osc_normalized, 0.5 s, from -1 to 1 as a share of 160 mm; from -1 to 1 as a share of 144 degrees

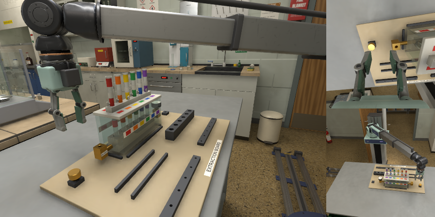R 846 637 1031, 0 0 -100, -8 -100 0, 40. Base. Camera 457 888 1193, 44 -84 -32, -89 -45 -3

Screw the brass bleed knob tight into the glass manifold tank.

[-0.085, 0.118, -0.391, -0.001, -0.002, 0.047, 0.16, 0.000, 0.000, 0.000]
